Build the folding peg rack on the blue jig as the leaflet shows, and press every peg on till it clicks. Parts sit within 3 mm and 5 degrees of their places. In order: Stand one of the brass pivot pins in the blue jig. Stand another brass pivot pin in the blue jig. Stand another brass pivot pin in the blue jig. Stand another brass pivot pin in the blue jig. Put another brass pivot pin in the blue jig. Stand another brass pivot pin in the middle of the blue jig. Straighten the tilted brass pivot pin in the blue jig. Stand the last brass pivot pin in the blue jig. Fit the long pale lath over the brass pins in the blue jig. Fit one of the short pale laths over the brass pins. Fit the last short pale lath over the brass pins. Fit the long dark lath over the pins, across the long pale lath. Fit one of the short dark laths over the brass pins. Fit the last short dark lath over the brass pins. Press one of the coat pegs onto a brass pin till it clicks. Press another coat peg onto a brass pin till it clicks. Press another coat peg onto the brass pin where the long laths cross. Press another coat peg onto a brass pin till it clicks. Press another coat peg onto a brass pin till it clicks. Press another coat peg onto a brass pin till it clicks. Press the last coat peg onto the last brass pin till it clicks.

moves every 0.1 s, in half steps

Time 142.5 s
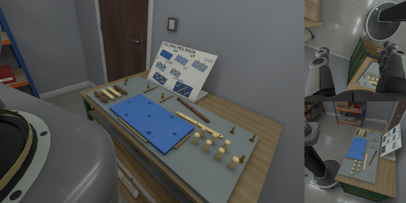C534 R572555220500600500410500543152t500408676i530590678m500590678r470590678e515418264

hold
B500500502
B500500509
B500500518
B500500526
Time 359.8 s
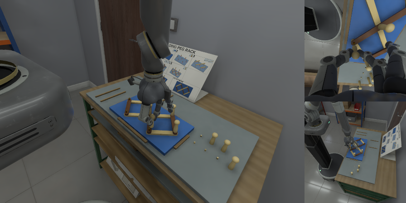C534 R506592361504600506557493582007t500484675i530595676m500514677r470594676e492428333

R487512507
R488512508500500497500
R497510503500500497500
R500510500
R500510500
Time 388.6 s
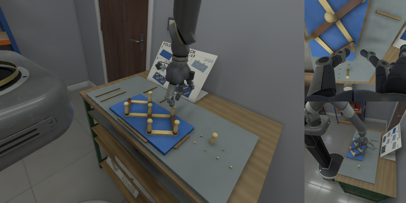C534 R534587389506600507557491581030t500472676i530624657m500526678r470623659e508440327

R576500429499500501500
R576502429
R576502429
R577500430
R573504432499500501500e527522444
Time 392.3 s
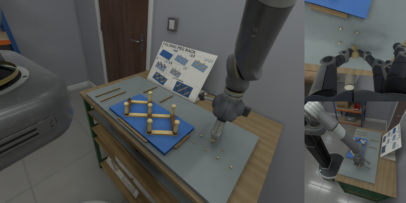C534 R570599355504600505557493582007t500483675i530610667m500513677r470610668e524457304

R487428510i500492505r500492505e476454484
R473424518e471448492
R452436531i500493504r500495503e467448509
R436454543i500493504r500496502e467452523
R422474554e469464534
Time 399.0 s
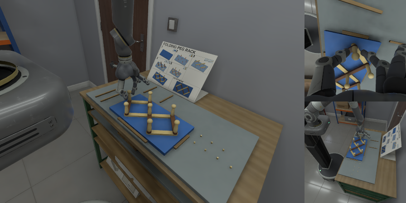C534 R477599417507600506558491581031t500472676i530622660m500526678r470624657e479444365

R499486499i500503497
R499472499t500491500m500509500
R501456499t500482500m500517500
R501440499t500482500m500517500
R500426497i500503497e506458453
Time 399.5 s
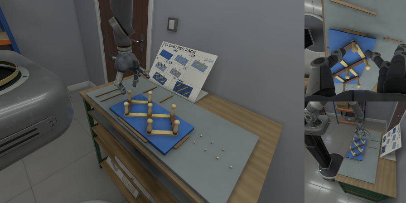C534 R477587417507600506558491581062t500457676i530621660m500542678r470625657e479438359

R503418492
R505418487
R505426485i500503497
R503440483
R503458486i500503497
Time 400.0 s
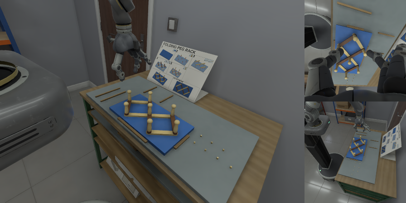C534 R478567413507600507557491581069t500453676i530619662m500545678r470625657e477425344

R503472489i500503497
R503484494i500503497
R501494499i500503497
hold
Ri500505496
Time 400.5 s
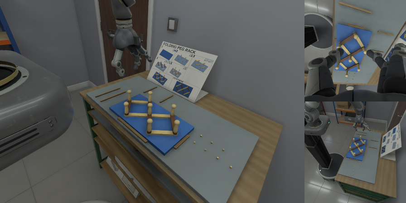C534 R478564412507600506557491581069t500453676i530616665m500545678r470625657e476422341

hold
Ri500506495
Ri500505496
Ri500504496
hold
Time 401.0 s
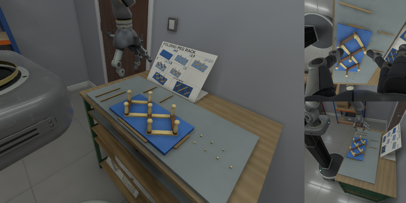C534 R478564412507600506558491581069t500453676i530623658m500545678r470625657e477423341

hold
hold
hold
hold
hold
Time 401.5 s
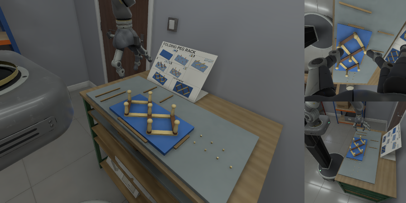C534 R478564412507600506558491581069t500453676i530624657m500545678r470625657e477423341

hold
hold
hold
hold
hold
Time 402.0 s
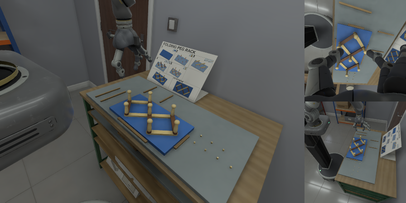C534 R478564412507600506558491581069t500453676i530624657m500545678r470625657e477423341

done
